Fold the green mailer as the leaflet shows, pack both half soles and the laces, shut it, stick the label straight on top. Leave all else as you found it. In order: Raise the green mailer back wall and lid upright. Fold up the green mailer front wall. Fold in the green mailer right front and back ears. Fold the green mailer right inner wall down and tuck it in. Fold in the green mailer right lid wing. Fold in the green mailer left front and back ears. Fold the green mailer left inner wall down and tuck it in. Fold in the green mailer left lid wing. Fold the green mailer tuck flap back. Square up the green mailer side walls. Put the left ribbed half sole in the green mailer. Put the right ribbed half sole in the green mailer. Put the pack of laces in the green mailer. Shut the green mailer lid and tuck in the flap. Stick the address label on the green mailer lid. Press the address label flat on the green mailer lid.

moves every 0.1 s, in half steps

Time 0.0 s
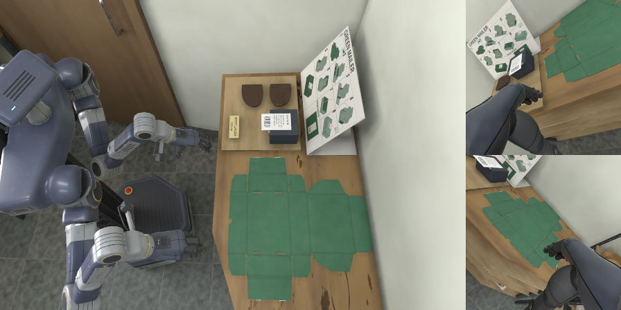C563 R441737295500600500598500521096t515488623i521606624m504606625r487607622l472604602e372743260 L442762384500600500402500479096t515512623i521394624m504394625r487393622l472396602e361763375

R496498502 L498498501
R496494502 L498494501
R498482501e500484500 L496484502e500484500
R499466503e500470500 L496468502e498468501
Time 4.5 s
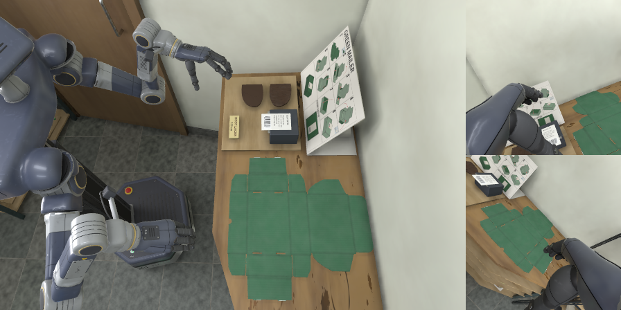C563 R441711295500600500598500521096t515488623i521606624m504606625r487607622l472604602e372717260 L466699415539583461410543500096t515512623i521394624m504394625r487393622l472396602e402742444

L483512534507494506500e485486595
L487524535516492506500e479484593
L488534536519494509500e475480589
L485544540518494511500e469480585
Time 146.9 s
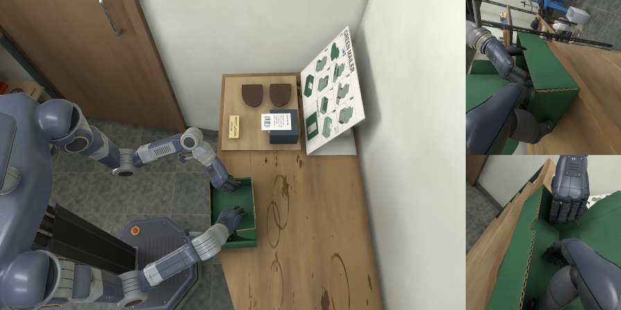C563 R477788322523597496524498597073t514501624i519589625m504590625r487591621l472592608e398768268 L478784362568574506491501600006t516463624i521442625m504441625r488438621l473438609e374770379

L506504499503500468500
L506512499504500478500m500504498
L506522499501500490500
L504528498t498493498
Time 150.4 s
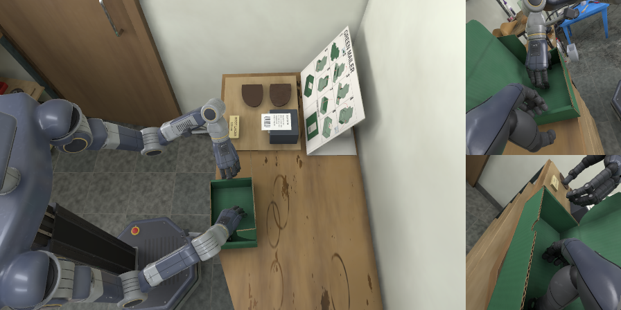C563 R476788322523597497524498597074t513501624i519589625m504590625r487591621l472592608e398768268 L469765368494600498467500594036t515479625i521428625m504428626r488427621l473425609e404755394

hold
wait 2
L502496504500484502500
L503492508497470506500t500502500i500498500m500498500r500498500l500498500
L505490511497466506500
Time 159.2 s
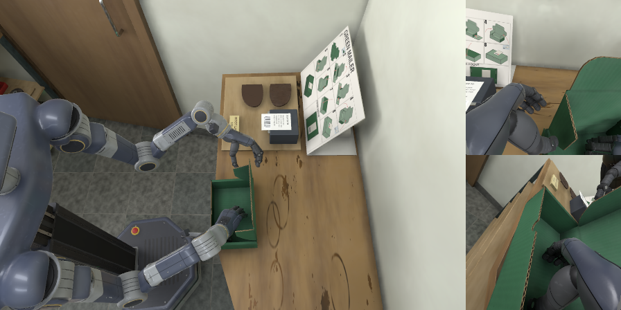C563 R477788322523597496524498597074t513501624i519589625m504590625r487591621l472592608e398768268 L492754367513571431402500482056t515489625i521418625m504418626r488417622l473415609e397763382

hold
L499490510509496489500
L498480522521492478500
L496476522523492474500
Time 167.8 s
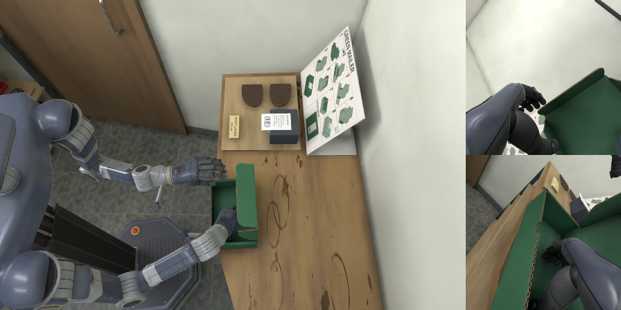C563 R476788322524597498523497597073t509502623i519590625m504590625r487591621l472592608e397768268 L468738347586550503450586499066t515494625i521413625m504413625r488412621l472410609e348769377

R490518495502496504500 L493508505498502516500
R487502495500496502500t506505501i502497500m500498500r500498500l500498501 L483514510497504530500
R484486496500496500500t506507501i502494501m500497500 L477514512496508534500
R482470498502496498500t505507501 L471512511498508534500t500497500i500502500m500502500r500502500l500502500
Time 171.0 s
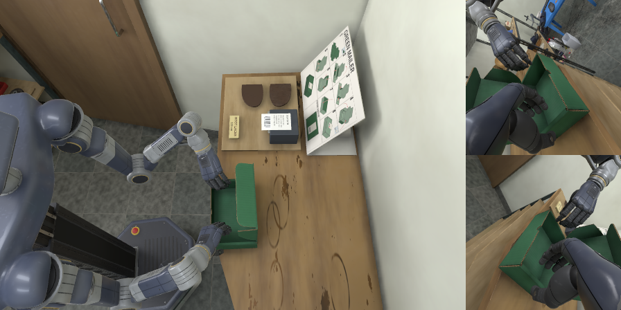C563 R468768304542591502497499600040t515520624i521574625m504574625r488575622l472577609e394769264 L467768361542591502496500600040t515481624i521426625m504426625r488425621l472423609e391766371

R498500500
hold
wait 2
R496498500 L496498500
R494496501 L494498501
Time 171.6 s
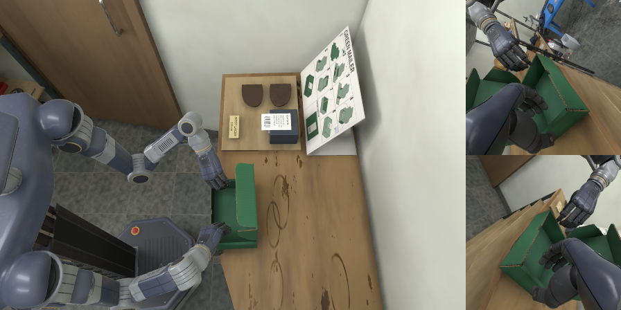C563 R468768304542591502497499600040t515520624i521574625m504574625r488575622l472577609e394769264 L467768361542591502496500600040t515481624i521426625m504426625r488425621l472423609e391766371

R492496501 L494496501
hold
L498498500
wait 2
R506514499t500502500i500499500r500497500l500497500 L504516498t500498500i500501500r500503500l500503500
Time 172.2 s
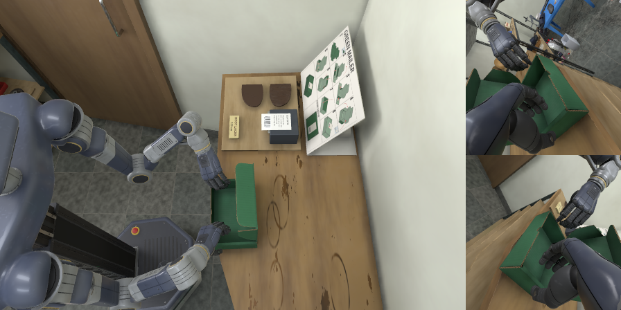C563 R467768304542591502497499600040t515520624i521574625m504574625r488575622l472577609e394769264 L466767361542591502496500600040t515481624i521426625m504426625r488425621l472423609e391766371

R514532500498500500500t500508499i500496500m500498500r500494500l500494500 L510532499t501492499i500504499m500502500r500506500l500506500
R516540500498500498500t500505500i500495500m500495500r500495500 L514540502t500495500i500505500m500504500r500505500
R516538502t500504500i500495500m500495500r500495500l501494500 L514540502m500504500r499505500l501505500
R516534500t500502500i500495500m500495500 L512536501t500498501i500503501m500504501
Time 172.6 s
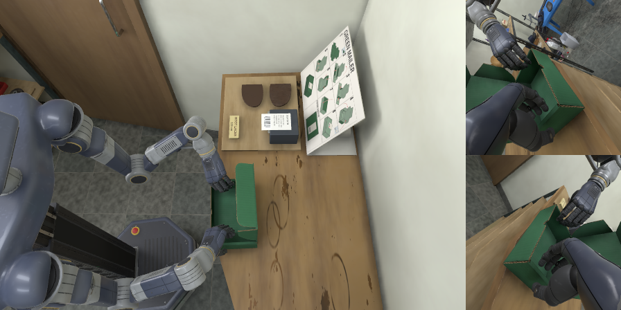C563 R471776304542591501497500600029t515525624i521570625m504570625r488569622l472571609e392770264 L470776361542591502496500600030t515475624i521431625m504429625r488431621l472429609e389767371

R512530499t500502500i500498500m500499500 L510530499i500503500m500504500l500502500
R506516499t501511498i500494499m500497499 L504516498t500496499m500501499r500501500l500501500
R500504500t500501500i500498500m500499500 L500504500t501489497i500507498m500503499
Rt500507498i500495499m500497499 Lt500497499i500502499m500501500
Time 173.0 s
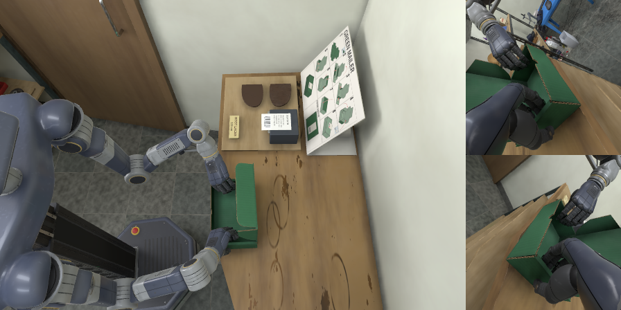C563 R473780304542591501497500600018t516532623i521564625m504567625r488567622l473569609e391770264 L471780361542591502496500600021t516470623i521435625m504432624r487433621l472431609e388768371

Rt499498500i500501500m500501500r500497500l500497500 Lt500495499i500503499m500502500r500503500l500503500
R498498500t500506499i500497499m500499500 Lt499505502i500498501m500501501
Rt500497501i500501500m500501500 Lt500495499i500502500m500501500
Rt501506499i500496500m500498500 Lt500502501i500500501m500502500l500501500
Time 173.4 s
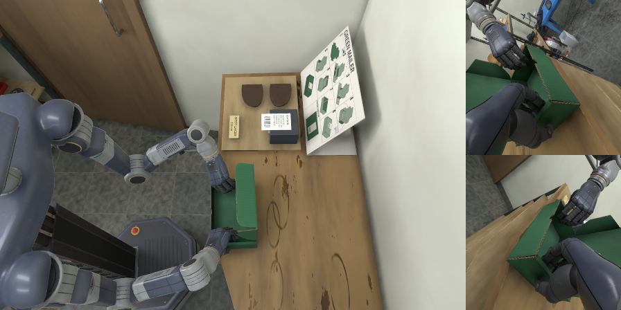C563 R473780304542591501497500600016t515534623i521563624m504566625r488564622l473566609e391770264 L471780361542591502496500600018t515469624i521436625m504434625r487436621l472434609e388768371

Rt501514496i500492498m500495499 Lt500495499i500502500
Rt502517494i500490497m500494499 Lt501488497i499506499m500504499
Rt499492502i500503501m500497501r500497500l500497500 Lt500500501i499500500m499500500r500505500l500505500
Rt499495502i500502501m500502501r500495500l500495500 Lt501494498i500503499m500501499
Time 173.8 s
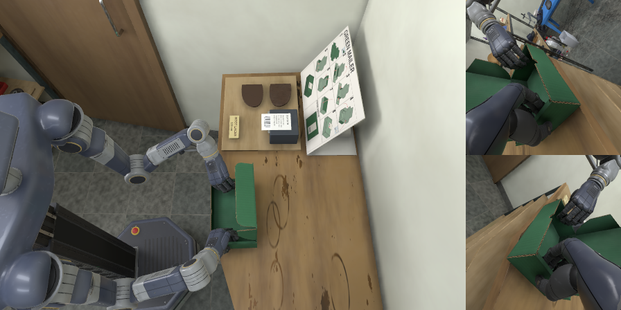C563 R473780304542591501497500600007t516538622i521560624m504561624r488563622l473565609e391770264 L471780362542591502496499600010t516464623i520440624m504437624r487437621l472435609e388768371

Rt500506498i499497499m500501500 Lt501487495i500506498m500503499
Rt502520493i499490497m500496498r500499500l500499500
Rr500498500l500499500 Lt501487495
Rt502515494m500497499l500499500 Lt501488495r501503499
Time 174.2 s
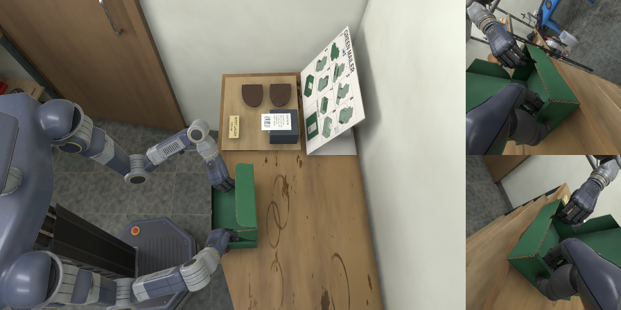C563 R473780303542591501497500600005t516538622i520558624m504560624r488560622l473561609e391770264 L471780362542591502496499600006t516462622i521441624m504440624r487440621l472439609e388768371

Rt502517493i500490496m500498499l500498500 Lt502484493i500508497m500503499l500501500
Rt502520491i500489496m500497499r500496499 Lt502481492i500510496m500504499r501504499
Rt502522491i500488496m500496499 Lt502480492i499511496
Rl500499500 Ll500501500
Ri499488495r501496498 Lt502479491i499511496m500504499l500502500
Rl500499500
hold
Rr500497499
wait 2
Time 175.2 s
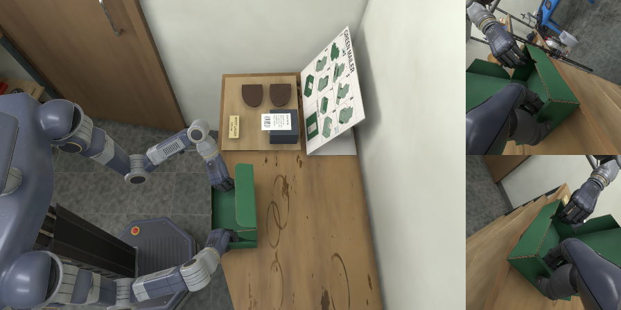C563 R473780304542591501497500600004t515539623i520557624m504559624r487558622l472558609e391770264 L471780362542591502496499600004t516461622i520442624m504441624r488441621l472442609e388768371

R494490495500504500500 L501490492500504500500
R487482487500510500500 L508482483500510500500
R479486476500520500500 L518486468500520500500e537486492
R474494465500526500500 L527494457498528500500
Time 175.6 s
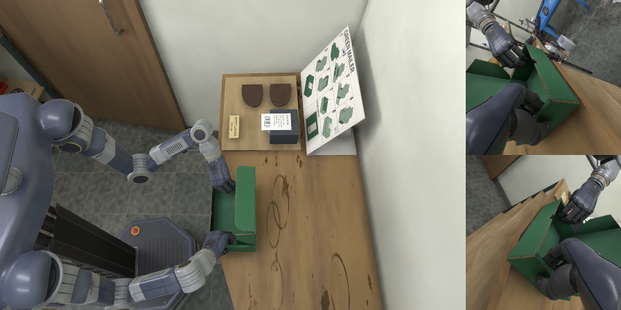C563 R471778300542591497505501600004t515539623i520557624m504559624r487559622l472558609e388770264 L474778358542591499504499600004t516461622i520442624m504441624r488441622l472442609e393766371

R470500461500530498500 L530498449498530500500
R470500463500532498500 L530500447500530498500
R473498469500528500500 L525500452500528498500
R481498476500522500500 L520498462500522500500
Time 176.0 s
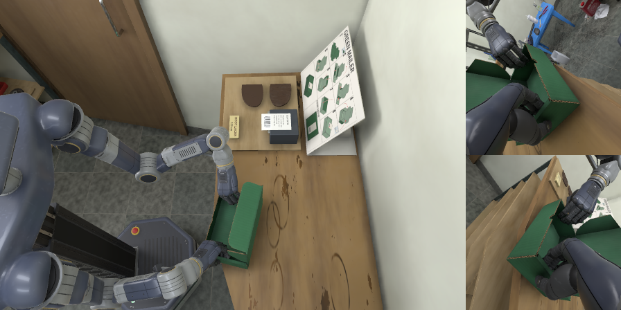C563 R465778291541591488527500596004t515539623i520557624m504559624r487558622l472558609e377771265 L481778347541591489527499596004t516461622i520442624m504441624r488441622l472442609e402761370

R489500487500512500500 L511498477500512500500
hold
R498498502
hold
B500501499
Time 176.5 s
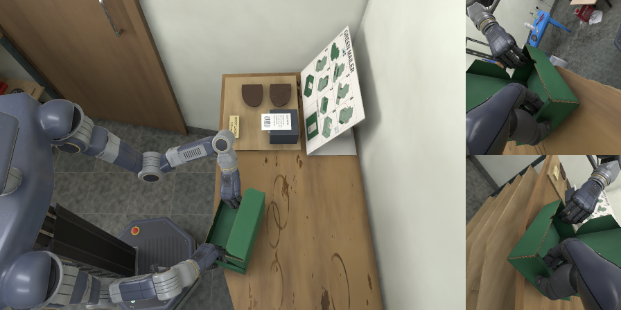C563 R463778290540591486532501595004t515539623i520557624m504559624r487558622l472558609e374771265 L482778344540591487532499595004t516461622i520442624m504441624r488441622l472442609e405759370

B502507496
B506518489
B511531480
Lt503479491m501505498 B515542473
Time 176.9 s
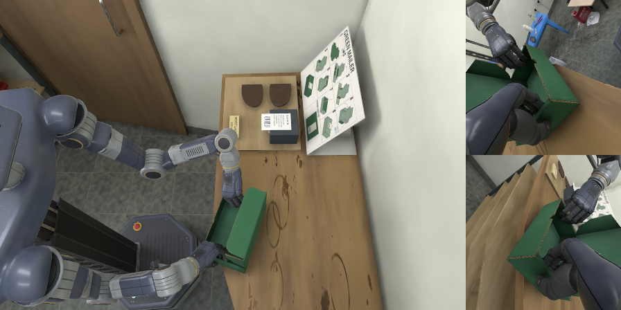C563 R464778292539591485535500594004t515539623i520557624m504559624r487558622l472558609e375771272 L484778346540591486535499594004t516461622i520442624m504441624r488441622l472442609e408759376

B518550469
B519555466
B520556464
B519553465
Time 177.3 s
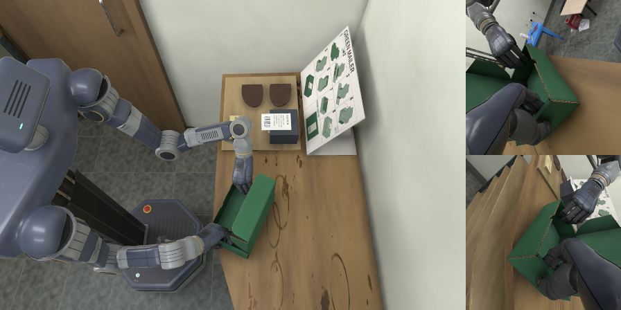C563 R468778306537591481545501589004t515539623i520557624m504559624r487558622l472558609e376771294 L494778358538591482545499590004t516461623i520442624m505441624r488441622l472442609e421759394

B517547469
L496498494 B514539475
B510529481
B505517489
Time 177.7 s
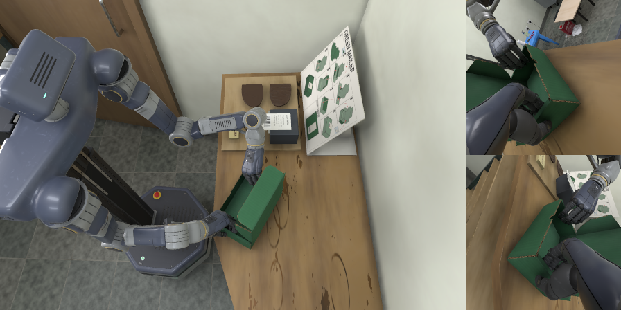C563 R471778316536591477552501586004t515539623i520557624m504559624r487558622l472558609e379771311 L502778365536591479552500586004t516461623i520442624m505441624r488441622l472442609e431760406

hold
hold
hold
hold
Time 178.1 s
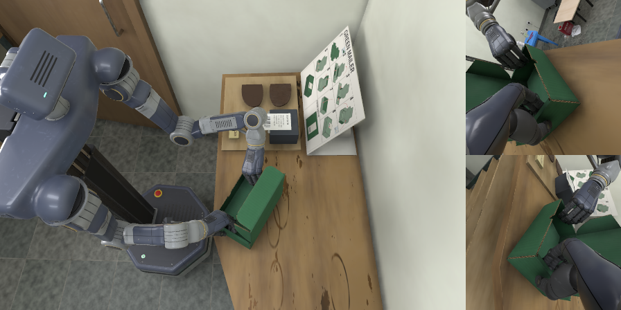C563 R471778315536591478552500585004t515539623i520557624m504559624r487558622l472558609e379771312 L501778364536591479552499585004t516461623i520442624m505441624r488441622l472442609e432760407

hold
hold
hold
hold
